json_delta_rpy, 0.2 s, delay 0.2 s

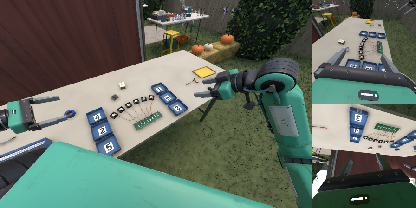R 508 -82 275, 39 66 -64, -91 37 -18, 74. L 285 468 237, 79 -52 -33, -58 -80 -13, 110. Camera 128 21 567, 63 17 -75, 25 -97 0

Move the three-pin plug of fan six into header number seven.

{"right": {"position": {"x": 4.2, "y": 22.3, "z": -17.1}, "rotation": {"roll": -4.0, "pitch": 0.5, "yaw": 7.2}, "grip": 0.53}}
